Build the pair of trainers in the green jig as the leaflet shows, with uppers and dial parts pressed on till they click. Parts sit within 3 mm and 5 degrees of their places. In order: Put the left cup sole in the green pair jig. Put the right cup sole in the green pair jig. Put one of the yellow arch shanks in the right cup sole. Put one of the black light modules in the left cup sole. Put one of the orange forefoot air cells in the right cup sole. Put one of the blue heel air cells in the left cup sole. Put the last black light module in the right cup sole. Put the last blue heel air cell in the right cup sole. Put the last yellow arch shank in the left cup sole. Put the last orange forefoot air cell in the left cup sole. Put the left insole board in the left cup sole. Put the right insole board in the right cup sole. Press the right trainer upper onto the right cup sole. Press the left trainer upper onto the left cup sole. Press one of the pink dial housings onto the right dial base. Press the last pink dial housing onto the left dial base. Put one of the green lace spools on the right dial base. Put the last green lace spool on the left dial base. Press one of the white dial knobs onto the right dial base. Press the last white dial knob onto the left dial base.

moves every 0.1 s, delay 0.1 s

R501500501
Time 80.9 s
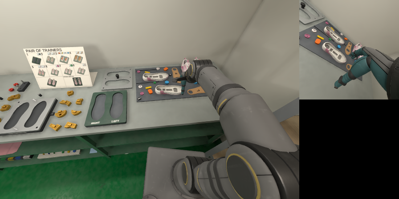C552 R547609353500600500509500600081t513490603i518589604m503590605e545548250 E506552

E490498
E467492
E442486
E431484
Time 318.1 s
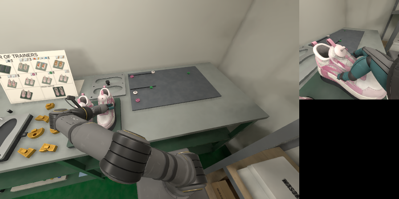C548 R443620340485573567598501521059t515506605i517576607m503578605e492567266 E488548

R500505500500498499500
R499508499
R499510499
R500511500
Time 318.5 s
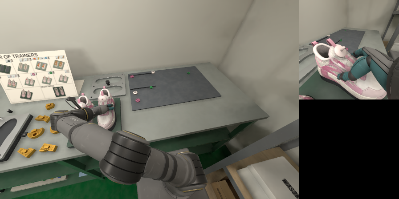C548 R443623339485573567597500523059t515506605i517576607m503578605e491568265 E488548

R501511500
R501511501
R501509500t501541489
R501508501
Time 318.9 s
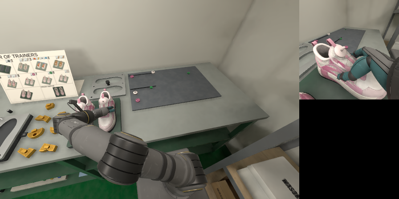C548 R443627339485573567597500523059t516506605i517577607m503578605e490569265 E488548

R501508501500499500500
R500508502
R500509503
R500509504
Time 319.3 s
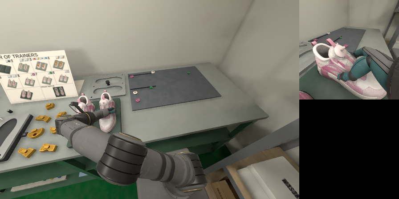C548 R443629340484573567597499523059t515506605i518577607m504579604e489569266 E488548

R499511505
R499513505
R499513506
R499514506
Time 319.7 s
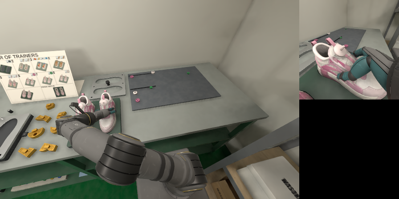C548 R442630340484572567597499523059t517506605i519577607m505579604e488570266 E488548

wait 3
R499514506
hold
R499514507
hold
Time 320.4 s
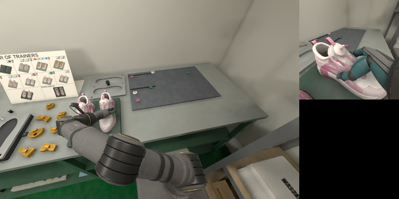C548 R442630340484572568597499524059t518506605i519577607m505579604e488570266 E488548

hold
R500509505
R500503504
R501498503
R501494501
hold
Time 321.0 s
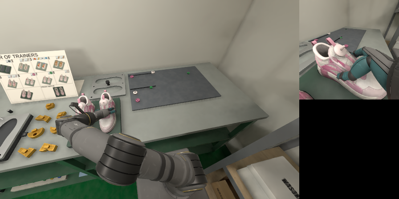C548 R443629340485573567597499524059t516506605i518577607m504579604e490569265 E488548

hold
hold
R501498500
hold
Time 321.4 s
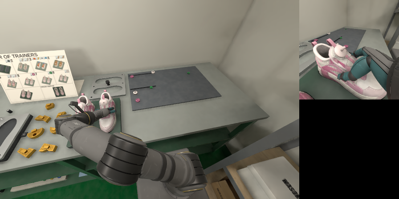C548 R443628339484573567597499523059t515506605i518577607m503579604e490569265 E488548

hold
hold
R501502501
R501504501
R501504501t503540489
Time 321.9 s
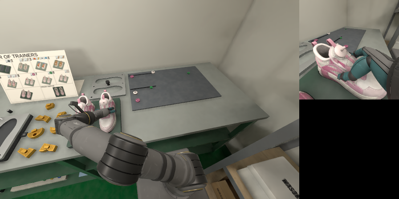C548 R443628339484573567597500523059t515506605i518577607m503579604e490569265 E488548

Rt502531494i499482500m500486499
R501502501t500511499i500494500m500495500
Rt499500500i500501500m500501500
Rt500499500i500501500m500501500
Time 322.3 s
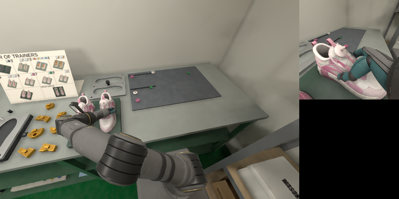C548 R443629339484573567597499523062t515505604i518578607m503580604e490569265 E488548

Rt500499500i500502500m500502500
Rt500499500i500502500m500502500
Rt499495499i500504499m500505500
Rt498486499i500506499m500509501
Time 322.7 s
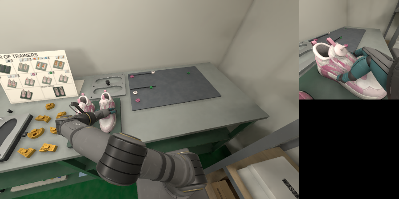C548 R443629339484573567597499523066t515503604i518581607m503582604e490569265 E488548

Ri500506498m500507501
Rt498493499i500505498
Rt499499500i500503499m500499500
Rm500497500
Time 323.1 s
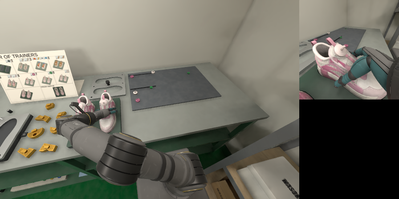C548 R443629339484573567597499523081t513490604i518588604m503589605e490569265 E488548

Rt500501500i500501500
Ri500501500m500499500
Rt500501500
Ri500499500
Ri500497501
hold
R501497499
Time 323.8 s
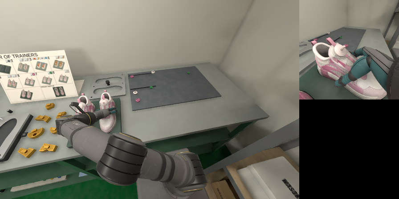C548 R443629339484573567597500523081t513492604i518587605m503587605e490569265 E488548

R503484492
R505468485
R506457479
R506457479
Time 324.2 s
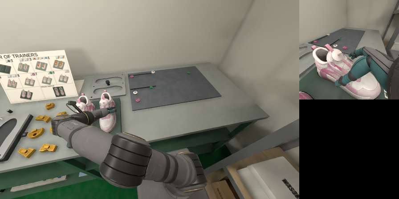C548 R444622336484573567597500524081t513492604i518587605m503587605e492567264 E488548

R504470486
hold
hold
hold
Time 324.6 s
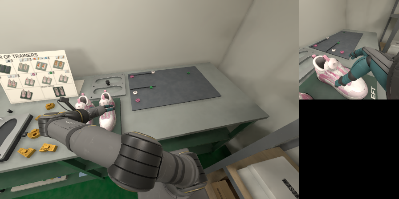C548 R445613331484573567597500524081t513492604i518587605m503587605e498562263 E488548

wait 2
Ri499501500m500494500
Rt500499500i497501499m500479495
R501499500t500498500i496502499m501458480
Ri496502499m502457462
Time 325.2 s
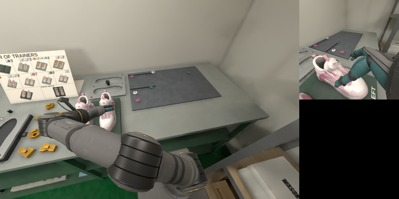C548 R445613331484573567597499523076t513491604i516586605m504573603e498562263 E488548

Rm501473467
hold
Rm500498494
Rm500499495
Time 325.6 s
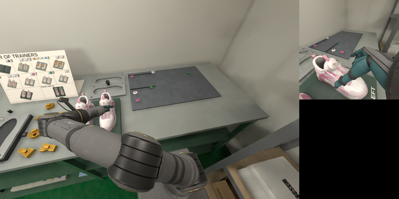C548 R445613331484573567597499523061t513490603i513589604m505537567e498562262 E488548

R500498501
R500490501
R500480503500499500500t500506501i500497501
R497470514499493499500i500495501m500500499
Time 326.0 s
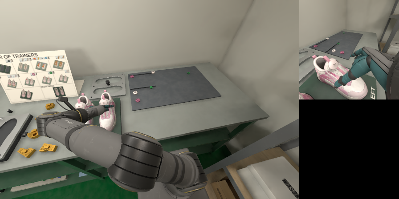C548 R445611331484573567597499523060t513490603i513589604m505537563e498562263 E488548

R494467529497485498500t500508501i500493501
R489476547495476497500t500506500i500490500
R486490559494468496500t500507500
R486499563494463494500t500510500i500490500
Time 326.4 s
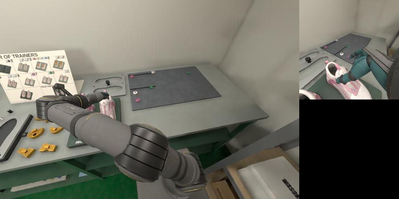C548 R442602342474576559591498542046t513499605i513578605m505537562e501560266 E488548

R489503560495461494500t500512500i500492500
R494503554495461494500t500511500
R499503548495461494500t500503500i500494500
R504503541496461493500t500501500i500495500
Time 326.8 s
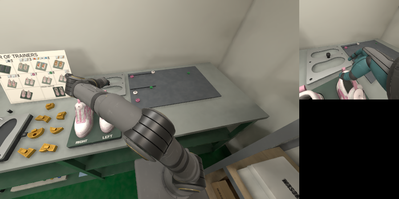C548 R437603362458583536561496579029t513511605i513570605m505537562e504559274 E488548

R509503535497461493500t500498500i500499500
R515503529498462492500t500510499i500490499m500500499
R521503524499462492500t500501500i500499500m501500500
R527503518499462492500t500508499i500492499
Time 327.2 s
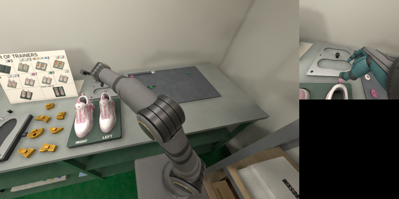C548 R440605373456589512518496598022t513515604i513563605m505537562e510557282 E488548

R533503513500461492500t500498500i500503501m500500501
R538503508501461492500
R543503503501461493500
R548503498502461493500
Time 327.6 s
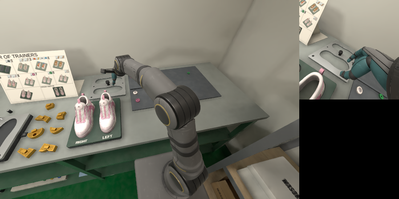C548 R452606377465593493471496596023t513515604i513564606m505537563e520556290 E488548

R553503495503461493500
R557504492504461493500
R559507490503462493500
R550518490503469494500
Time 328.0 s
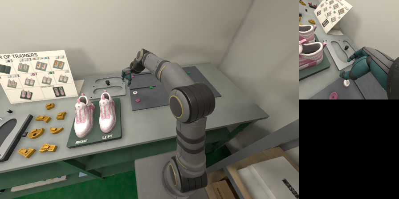C548 R472608375480597484430497572024t513514604i513565606m505537563e529556293 E488548

R538530492502477496500
R522539494500487498500
R510542498499494499500
R502541499
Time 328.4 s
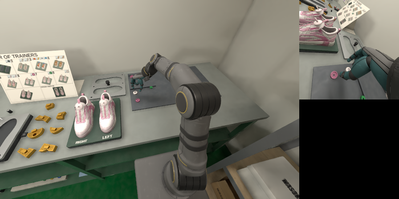C548 R484618372489598482414499551024t513514604i513565606m505537563e534557295 E488548

R500540500
R501534500
R501526500
R501514500
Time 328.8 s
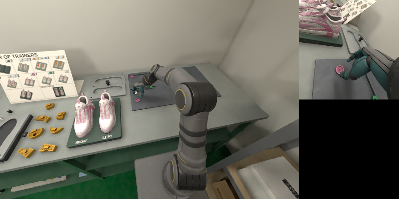C548 R485633372489598482414500550024t513514604i513565606m505537563e534559300 E488548

R500506500
R500501500
hold
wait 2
R500503500
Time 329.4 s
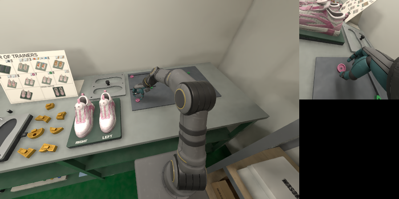C548 R484635372490598482414500550024t513514604i513565606m505537563e534560301 E488548

R500507499501499500500
R499510499
R499511499
R499511498
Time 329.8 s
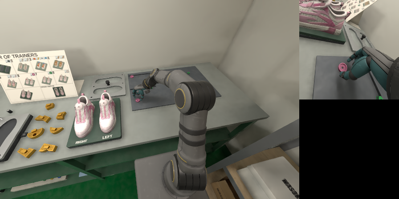C548 R484638372490598483413500550024t513514604i513565606m505537563e535560301 E488548

R499511498
hold
R500503500
hold
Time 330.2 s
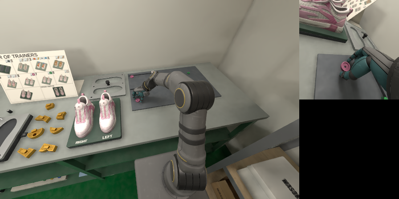C548 R484640371490598483413500550024t513514604i513564606m505537563e535561302 E488548

Rt500505500i500494499
hold
hold
R500501500t500505500i500496500
hold
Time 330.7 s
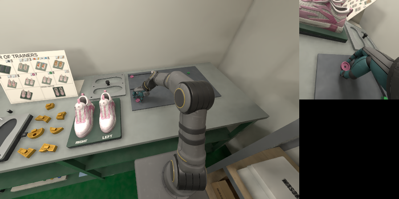C548 R484640371490598483413500550018t513517604i513559605m505537563e534561302 E488548

Rt499504500i499497500
Rt499505500i499496500
Rt500501500i500501500
Rt500505499i501497499m500500499
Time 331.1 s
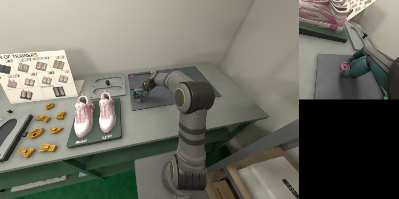C548 R484640371490598483413500550016t513518605i512557605m505537563e534561302 E488548

Rt500508498i501494498m500500497
hold
Rm500500497
Rm500500497
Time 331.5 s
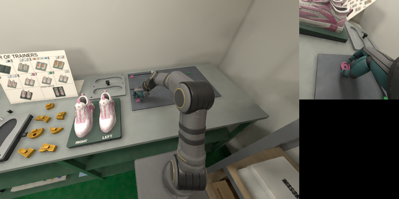C548 R484640371490598483413500550014t513519604i513556605m505537560e534561302 E488548

hold
Rm500500497
hold
R500499500
R500497500m500500498
R500487500t500506499i501495499m500501498
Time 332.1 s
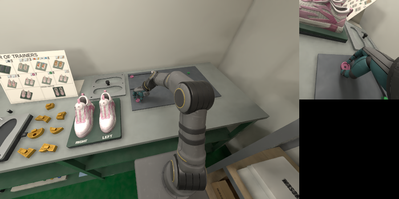C548 R484640371490598483413500550014t513520604i513556605m505537556e535561302 E488548

R501471500t500504500i501497500m500500499
R498457500m500500501
R494448499501498500500m500500502
R481449496504495499500i500496499m500500502
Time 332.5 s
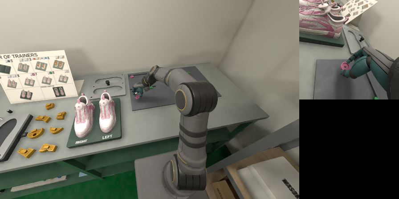C548 R483630371490598483413500550015t513520605i513557605m505537555e534559299 E488548

R463455491508491499500
R446463486512487498500
R437468481515484498500
R434471477516483498500
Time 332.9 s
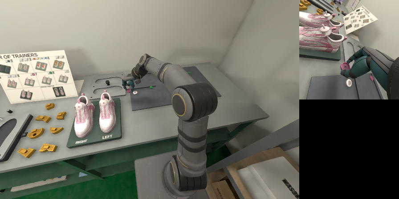C548 R469614368493599492408497539015t513520605i513557605m505537557e531556294 E488548

R434473473516483498500
R436473469516483498500
R439473465516483498500
R442473461515483498500
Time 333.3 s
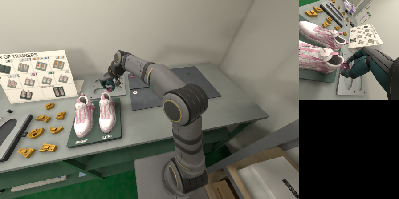C548 R446604358496599511402494517015t513520605i513557605m505537557e525556292 E488548

R444473457515483498500
R447473453515483498500
R450473450516483498500
R457483453515485498500
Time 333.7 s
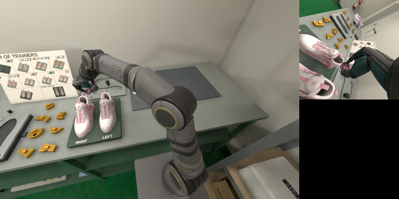C548 R426595343495596529400496495015t513520605i513557605m505537557e519556289 E488548

R465501463512487499500
R476520477508491499500
R488533490
R496534499
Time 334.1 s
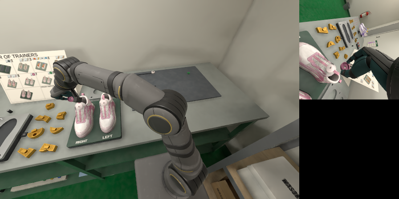C548 R413596331492591541402500480015t513520605i513557605m505537557e514557287 E488548

R500528503
R501519503
hold
hold
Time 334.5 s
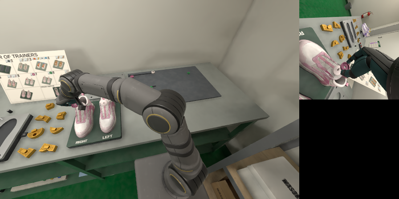C548 R413606331491591542402500479015t513520605i513557605m505537557e513558287 E488548

R501500500
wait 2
R501504502502500501500
R501509503503499501500
R501513504503499501500
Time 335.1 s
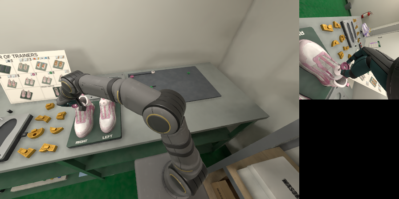C548 R413607331491590543402500479015t513520605i513557605m505537557e513558287 E488548

R501512504503499501500
R500510505
R500507505
hold
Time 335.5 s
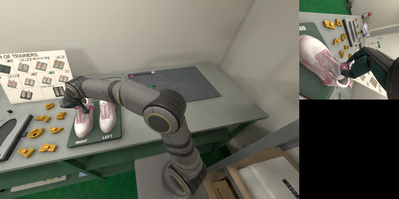C548 R413611333490589545402500478015t513520605i513557605m505537557e513558288 E488548

hold
hold
R501501502
R500503503
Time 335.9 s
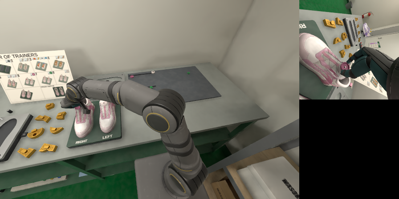C548 R412612333490588545402500478015t513520605i513557605m505537557e513558288 E488548

R500504504
R500504504
hold
Rt500503499i500498499
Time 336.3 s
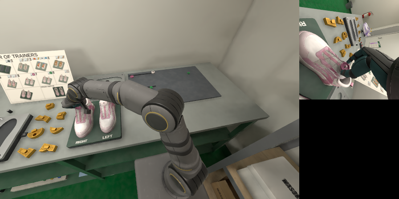C548 R412613335490588545402500478015t513519605i513557605m505537557e512559289 E488548

Rt500501500i500499500
Rt500499500i500501500
Rt500499500i500501500
Rt500498500i500502500
Rt500497500i500503500
Rt500496500i500504500
Rt500498500m500500502
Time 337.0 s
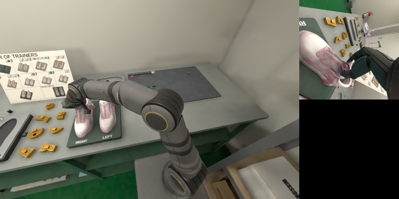C548 R412614335490588545402500478019t513516605i513560605m505537557e512559289 E488548

Ri500502500m500500504
Rm500500504
Rm500500503
R502496499497501499500m500500502
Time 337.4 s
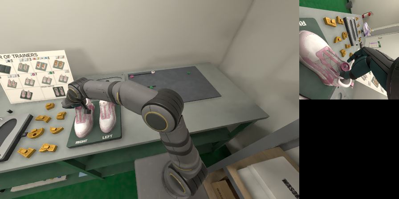C548 R412614335490588545402500478022t512515605i513562605m505537560e512559289 E488548

R503493497495501499500i500501501
R503493497m500500501
hold
R501498499499500500500
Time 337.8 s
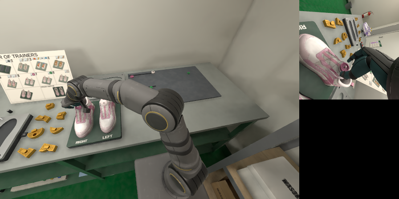C548 R413612334491590542402500479023t512515605i513563606m505537562e513559289 E488548

hold
hold
Rt500504500i500495500
Rt500506500i500493500
Rt500506500i500493500
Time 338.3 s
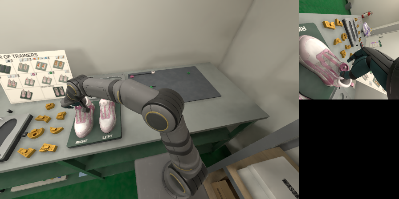C548 R413612333491591541402500479022t513516605i513562606m505537562e513559289 E488548

Rt500505500i500493500
Rt500505500
Rt500504499i500494498
R501500501t501513496i502487495m500500498
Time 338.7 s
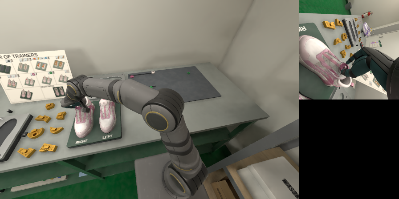C548 R413612333491591541402500479011t513522605i513554606m505537562e513559289 E488548

R501502503t500502500i500501500m500500501
R501505504m500500501
R500507505i499507502
R500509505t499496501
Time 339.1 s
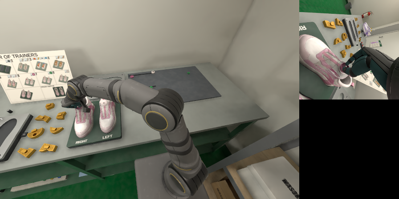C548 R413612334491591541402500479001t513529603i514549605m505537562e512559290 E488548

R500511506t499495501i499505501
R500514507t499494501i499506501
Ri499507502
R500512506t499493502i499507502
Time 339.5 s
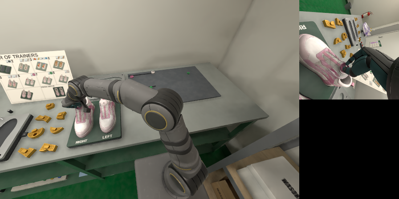C548 R412613335490590542402499479001t513529603i513549604m505537563e511559291 E488548

R500507504t499492502i499508502
R501500501t499488503i498513502
R501494497t499481502i499519501
R502489494t499478502i499521501
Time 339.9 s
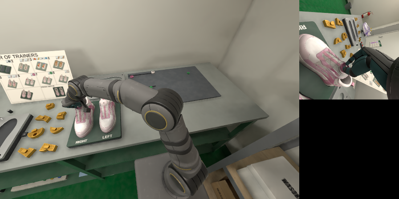C548 R412613334491591541402500479001t513529603i513550604m505537563e512559290 E488548

R502490494t499480500i499513500
Rt500496500i500498500
Rt501506500i501493500
R501499501t501509500
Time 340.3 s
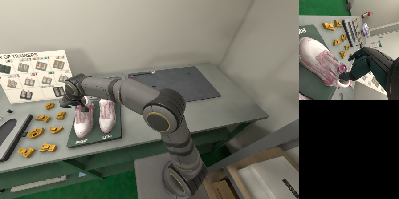C548 R413610332491591541402500479031t512509605i512568606m505537563e513558288 E488548

hold
hold
hold
R502490497
